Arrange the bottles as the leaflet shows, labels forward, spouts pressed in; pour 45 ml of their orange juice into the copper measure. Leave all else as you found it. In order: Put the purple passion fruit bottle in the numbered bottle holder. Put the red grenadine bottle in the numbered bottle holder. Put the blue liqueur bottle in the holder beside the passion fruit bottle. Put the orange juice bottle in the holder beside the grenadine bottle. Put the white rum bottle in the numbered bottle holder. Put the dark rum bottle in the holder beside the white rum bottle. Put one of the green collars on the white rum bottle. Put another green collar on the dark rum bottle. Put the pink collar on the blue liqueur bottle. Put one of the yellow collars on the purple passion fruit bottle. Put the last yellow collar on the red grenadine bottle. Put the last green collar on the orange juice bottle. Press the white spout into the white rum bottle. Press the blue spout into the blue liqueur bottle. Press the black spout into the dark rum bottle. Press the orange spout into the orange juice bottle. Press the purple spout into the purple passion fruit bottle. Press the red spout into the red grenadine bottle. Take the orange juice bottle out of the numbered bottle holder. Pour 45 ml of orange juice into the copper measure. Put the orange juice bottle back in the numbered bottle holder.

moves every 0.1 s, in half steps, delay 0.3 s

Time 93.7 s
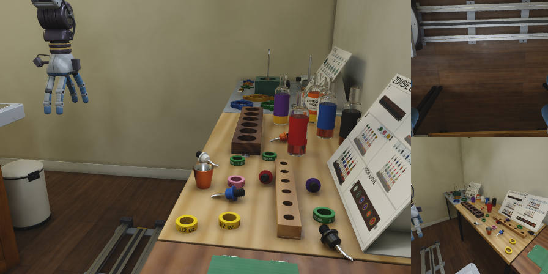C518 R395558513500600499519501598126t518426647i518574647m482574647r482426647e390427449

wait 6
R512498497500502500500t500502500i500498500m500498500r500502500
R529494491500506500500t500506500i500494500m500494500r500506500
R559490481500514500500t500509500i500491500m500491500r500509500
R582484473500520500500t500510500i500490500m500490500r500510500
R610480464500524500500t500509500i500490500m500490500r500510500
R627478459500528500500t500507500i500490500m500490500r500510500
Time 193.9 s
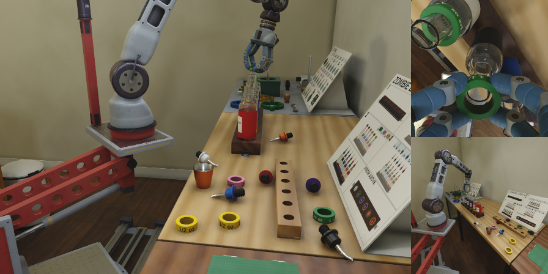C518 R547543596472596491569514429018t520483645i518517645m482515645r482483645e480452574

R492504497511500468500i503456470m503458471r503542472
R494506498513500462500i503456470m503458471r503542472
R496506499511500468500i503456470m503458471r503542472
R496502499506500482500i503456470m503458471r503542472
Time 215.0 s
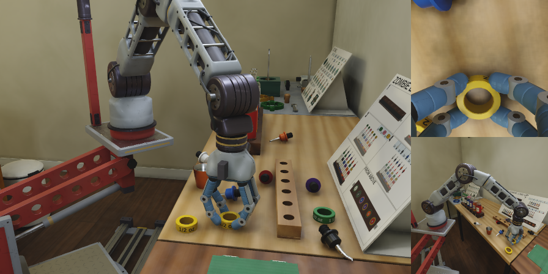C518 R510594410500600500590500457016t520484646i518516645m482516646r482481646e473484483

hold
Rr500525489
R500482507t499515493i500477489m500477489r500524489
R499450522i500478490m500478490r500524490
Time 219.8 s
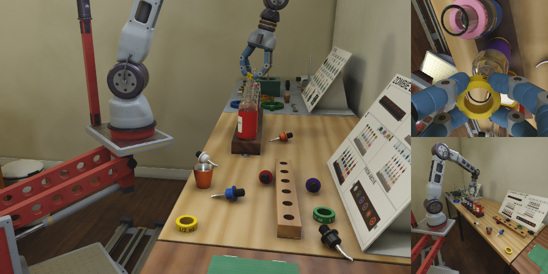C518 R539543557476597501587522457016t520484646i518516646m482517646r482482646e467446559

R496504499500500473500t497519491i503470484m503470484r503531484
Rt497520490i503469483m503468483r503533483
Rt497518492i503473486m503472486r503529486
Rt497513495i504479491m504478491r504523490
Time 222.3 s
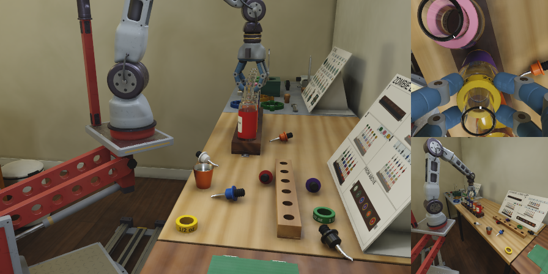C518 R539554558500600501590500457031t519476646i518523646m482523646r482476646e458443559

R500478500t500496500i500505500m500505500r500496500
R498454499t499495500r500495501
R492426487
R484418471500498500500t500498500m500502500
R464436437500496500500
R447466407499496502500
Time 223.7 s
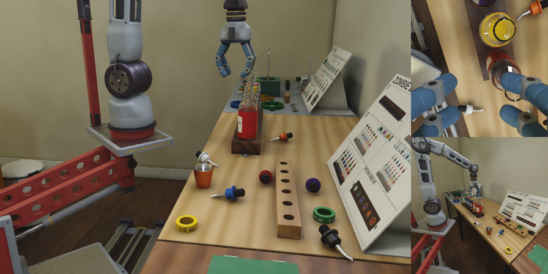C518 R519537520501600501593500463041t519471647i518528646m482529646r482471647e439440556

R466550381
R466550381497496500500
R467552379497494500500
R467552379497494500500
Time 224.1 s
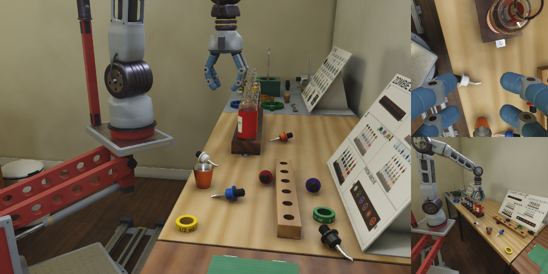C518 R511545497501600502594500467041t519471647i518528646m482529646r482471647e446442548

R466554381497494500500
R467552382497494500500
R468552380
R468550380497496500500
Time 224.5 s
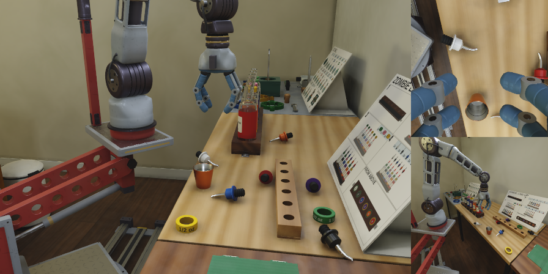C518 R504555473501600502595500470041t519471647i518528646m482529646r482471647e453446533

R467550379497494500500
R467548379499492502500
R468548378499494502500
R470546379497494500500
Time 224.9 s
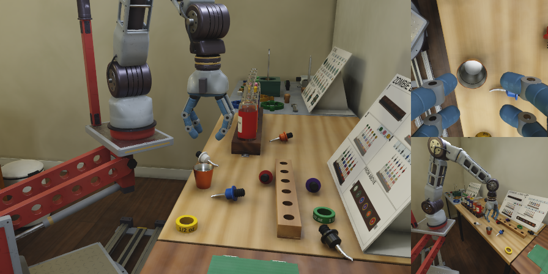C518 R498565449501600501596500473041t519471647i518528646m482529646r482471647e458453515

R471544380497494500500
R474542387498492499500
R479534410
R485522439497496500500
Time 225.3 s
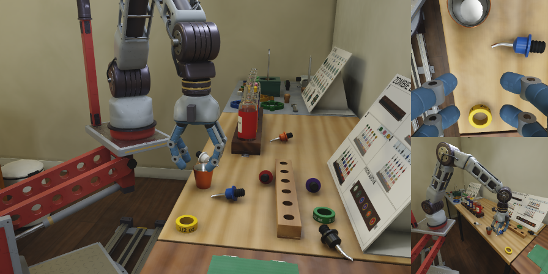C518 R492574425500600501597500478041t519471647i518528646m482529646r482471647e460465496

R492510470
hold
hold
hold
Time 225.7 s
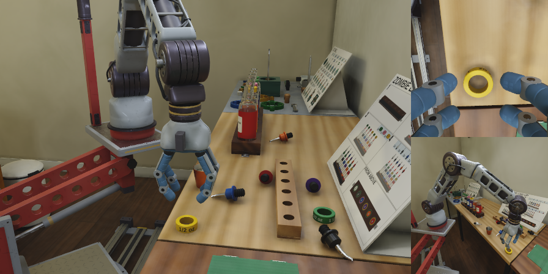C518 R488579408500600501598500481041t519471647i518528646m482529646r482471647e459474486

R502518501
R500538503
R500556503
R499560502
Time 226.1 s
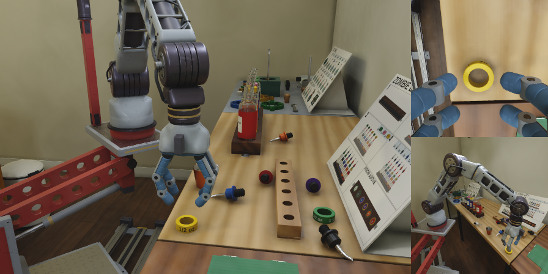C518 R488580408500600500598500482041t519471647i518528646m482529646r482471647e460474486

R499552502
R500536500
R500518500
hold
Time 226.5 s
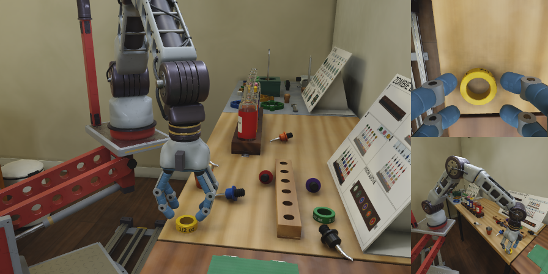C518 R488591408500600500598500482041t519471647i518528646m482529646r482471647e461478483

hold
Rt500502500i500499501m500499500r500502500
Rt500505500i500496501m500495500r500506500
Rt500508500i500492500m500492500r500509500
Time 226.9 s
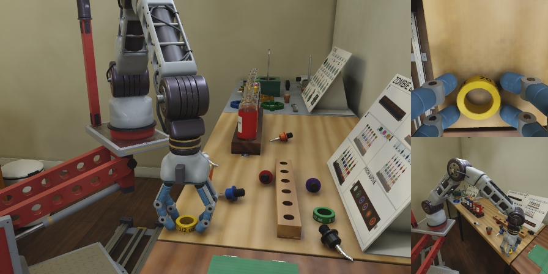C518 R488594408500600500598500482041t519471647i518528646m482529646r482471647e461479482

Rt500510500i500490500m500489500r500511500
Rt500505500i500494500m500495500r500506500
Rt500501500i500499500m500499500r500503499
Rt500513495i500480492m500480492r500522491
Rt500526487i500463480m500462480r500538479
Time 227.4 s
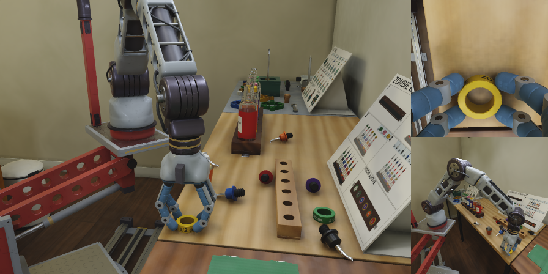C518 R488594408500600500598500481026t519480647i518521647m482522647r482479648e461479482

Rt500532481i500455470m500453470r500546469
Rt499527484i500459473m500456472r500546470
Rt498515492i500469482m500463480r500540478
Rt498505498i500480490m500470486r500533485
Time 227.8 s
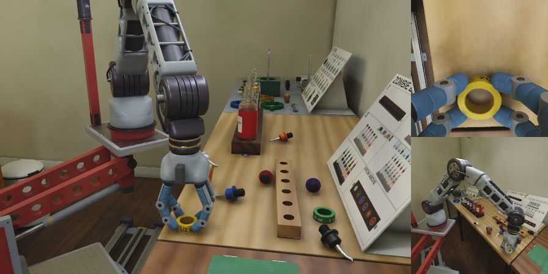C518 R488594408500600500598500481011t520488644i518516645m482520646r482479647e461479482

Rt498504499i500481491m500472488r500531486
Rt498503498i500483491m500473488r500530486
R504482508t498503499i500485493m500475490r500528488
R509450521t498502499i500486494m500477491r500527489
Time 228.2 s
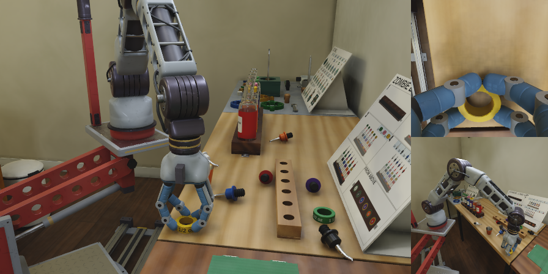C518 R488594408500600500598500481001t521494641i518511643m482520646r482478647e461479482

R519430549t498502499i500487494m500478491
R533434581t498502499r500526490
R542446602i500488494m500479491
R546450610t498502499
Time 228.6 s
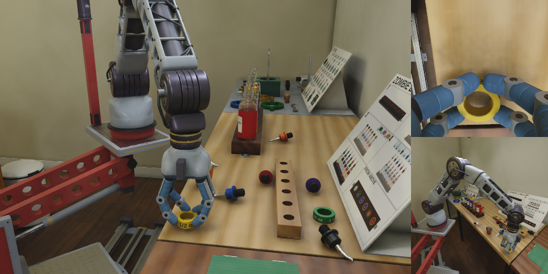C518 R489588411500600500598500481002t520493642i518511644m482520646r482478647e461473487

R545450612t498504498i500485493m500476490r500528488
R545448612t498506497i500483491m500473488r500532486
R546448610503500500500t498508496i500479489m500470485r500535483
R546450610
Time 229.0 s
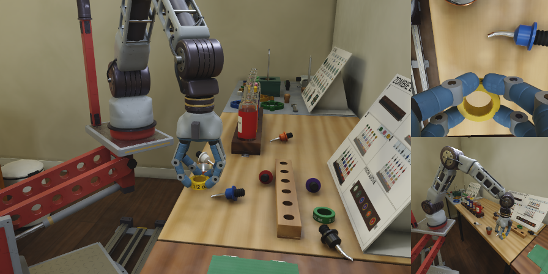C518 R497577431500600499598500482003t520493642i518511644m482520646r482477647e462460504

R545450612
R545450612m500470486
R545450612
R546450610
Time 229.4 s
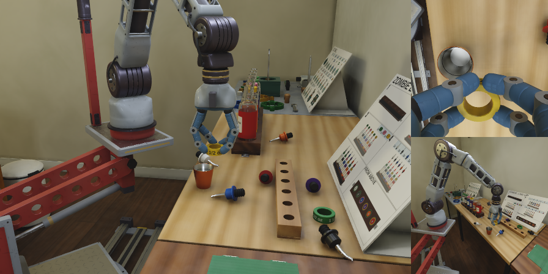C518 R506566454500600500598500481002t520493642i518511643m482520646r482477647e461451521

R546450610
R546450610
R545450612
R545450612
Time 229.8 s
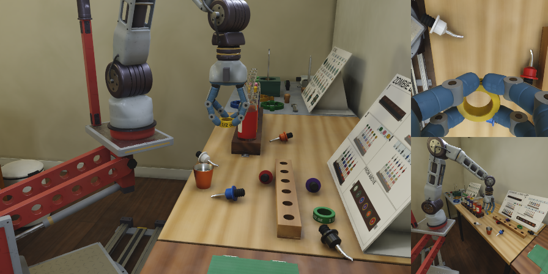C518 R515556476500600500598500481002t520493642i518511644m482520646r482477647e457446536

R546450613
R547448611
R543458601
R536478586
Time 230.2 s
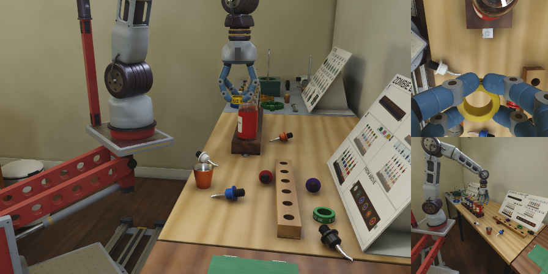C518 R523546499500600499598500481002t520493642i518511644m482520646r482477647e452443547

R524494559
R513500529t498505498i500483492m500474489r500531487
Rt498502499i500487494m500478491r500527489
Ri500488495m500479492r500526490
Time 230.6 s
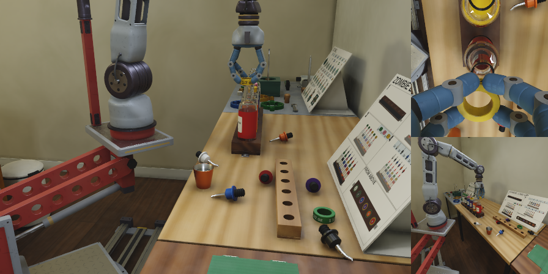C518 R531540518500600499598500481002t520493642i518511644m482520646r482477647e450442552

hold
R501500498502500501500t498502499
R506504495507500515500
R513510492513500529500
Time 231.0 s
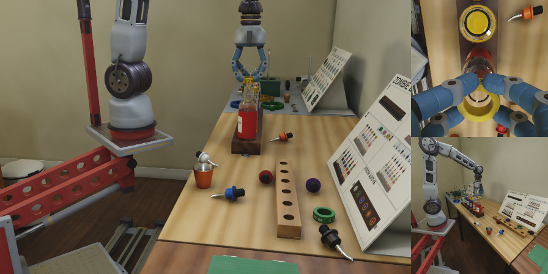C518 R532540520500600500598500481003t520493642i518511644m482520646r482477647e450442552

R516514492517500537500t498503499i500487494m500477491r500528489
R512512494516500536500t498502499i500488494m500479491r500526489
R504510498510500524500
R497506500
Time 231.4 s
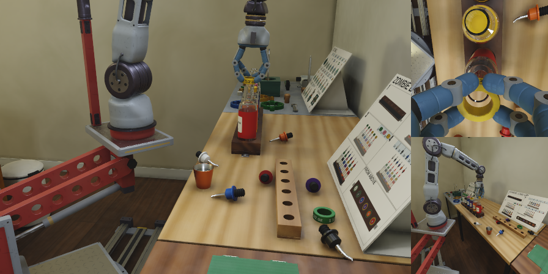C518 R533541520487599506597514482003t520492642i518511644m482520646r482477647e462445548

R492500504500500500500
R493502502498500493500
R492502504493500482500t498503499i500487494m500478491r500528489
R492504504487500473500
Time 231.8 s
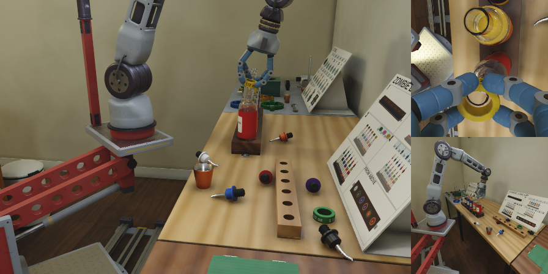C518 R533542519473596512594528483003t520492642i518511644m482520646r482477647e468447545

R492504504485500467500t498504498i500485493m500476490r500529488
R493508502486500465500t498506497i500483491m500473488r500532486
R494504501490500476500t498508496i500480489m500471486r500535484
Rt498509496i500479489m500470486r500536483
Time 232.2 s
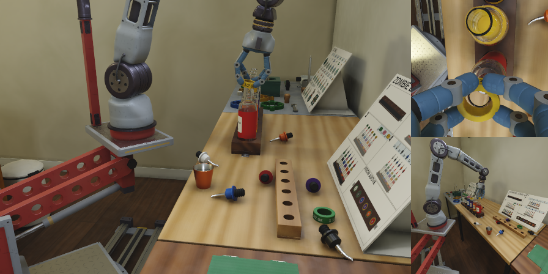C518 R532543520486599506597515482003t520492642i518511644m482520646r482477647e458444549

Rt498506497i500483491m500473488r500532486
Rt498502499i500488494m500479491r500526489
Ri500489495m500480492r500526490
R500504500t498502499
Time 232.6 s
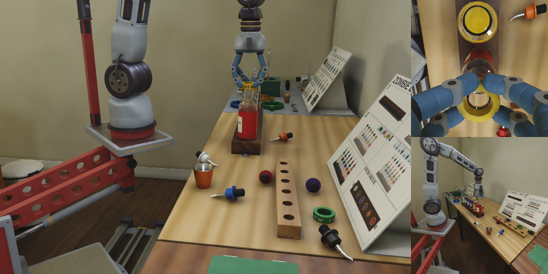C518 R532544520500600500598500481002t520493642i518511644m482519646r482477647e452442552

R500512500i500488494m500479491r500527489
R500526500
R500540500
R500544500
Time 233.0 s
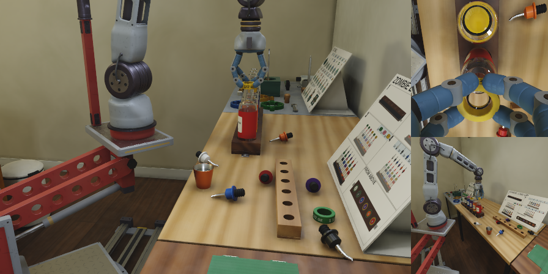C518 R532544520500600500598500481003t520492642i518511644m482520646r482477647e452442552

R500536500
R499520502t499502499i500489495m500480492r500525490
Rt499495502i500498499m500489496r500515495
R500502500t499487504i500509502m500501500r500503499
